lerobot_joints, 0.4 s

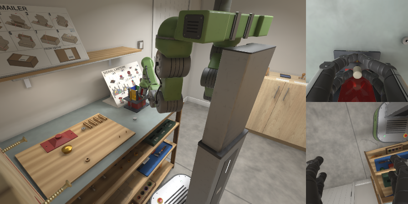R joints 73 -49 79 86 114 155 -49, 164 -464 89, 0 0 -100, 0 100 0, 126, tips 18 -74 147, 18 74 147, -18 74 147, -18 -74 147. L joints -27 1 54 64 111 154 65, 501 3 110, 8 3 -100, -26 97 0, 0, tips 18 7 146, 18 -6 146, -18 -14 146, -18 17 147. Torso joints 754. Base. Camera -328 650 635, 66 -58 -48, -65 -76 3
{"right_j1.pos": 72.6, "right_j2.pos": -49.4, "right_j3.pos": 79.1, "right_j4.pos": 85.9, "right_j5.pos": 113.7, "right_j6.pos": 155.1, "right_j7.pos": -48.9, "right_grip.pos": 100, "right_thumb_x.pos": 18.4, "right_thumb_y.pos": -73.8, "right_thumb_z.pos": 146.7, "right_index_x.pos": 18.4, "right_index_y.pos": 73.7, "right_index_z.pos": 146.7, "right_middle_x.pos": -18.4, "right_middle_y.pos": 73.7, "right_middle_z.pos": 146.7, "right_ring_x.pos": -18.4, "right_ring_y.pos": -73.7, "right_ring_z.pos": 146.7, "left_j1.pos": -26.7, "left_j2.pos": 0.8, "left_j3.pos": 54.3, "left_j4.pos": 63.6, "left_j5.pos": 111.1, "left_j6.pos": 153.7, "left_j7.pos": 65.0, "left_grip.pos": 0, "left_thumb_x.pos": 18.3, "left_thumb_y.pos": 7.4, "left_thumb_z.pos": 146.0, "left_index_x.pos": 18.4, "left_index_y.pos": -5.6, "left_index_z.pos": 146.3, "left_middle_x.pos": -18.4, "left_middle_y.pos": -14.2, "left_middle_z.pos": 146.4, "left_ring_x.pos": -18.4, "left_ring_y.pos": 17.1, "left_ring_z.pos": 146.7, "t1.pos": 754.0, "forward.pos": 0.0, "left.pos": 0.0, "turn_left.pos": 0.0}

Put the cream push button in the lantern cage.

{"right_j1.pos": 72.6, "right_j2.pos": -49.5, "right_j3.pos": 79.3, "right_j4.pos": 85.8, "right_j5.pos": 113.6, "right_j6.pos": 155.2, "right_j7.pos": -49.0, "right_grip.pos": 100, "right_thumb_x.pos": 18.4, "right_thumb_y.pos": -73.8, "right_thumb_z.pos": 146.7, "right_index_x.pos": 18.4, "right_index_y.pos": 73.6, "right_index_z.pos": 146.7, "right_middle_x.pos": -18.4, "right_middle_y.pos": 73.6, "right_middle_z.pos": 146.7, "right_ring_x.pos": -18.4, "right_ring_y.pos": -73.6, "right_ring_z.pos": 146.7, "left_j1.pos": -26.7, "left_j2.pos": 0.7, "left_j3.pos": 53.8, "left_j4.pos": 63.8, "left_j5.pos": 112.2, "left_j6.pos": 152.4, "left_j7.pos": 66.3, "left_grip.pos": 0, "left_thumb_x.pos": 18.3, "left_thumb_y.pos": 5.1, "left_thumb_z.pos": 144.9, "left_index_x.pos": 18.4, "left_index_y.pos": -2.4, "left_index_z.pos": 145.0, "left_middle_x.pos": -18.4, "left_middle_y.pos": -10.2, "left_middle_z.pos": 144.5, "left_ring_x.pos": -18.4, "left_ring_y.pos": 12.6, "left_ring_z.pos": 145.4, "t1.pos": 753.1, "forward.pos": 0.0, "left.pos": -0.1, "turn_left.pos": 0.0}
